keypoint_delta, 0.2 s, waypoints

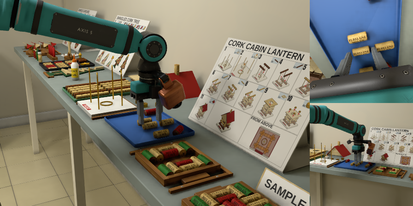R -15 394 1053, 0 100 0, 89 0 46, 50. Camera 431, 0 31 95, 100 0 0

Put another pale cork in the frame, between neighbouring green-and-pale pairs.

R500506500
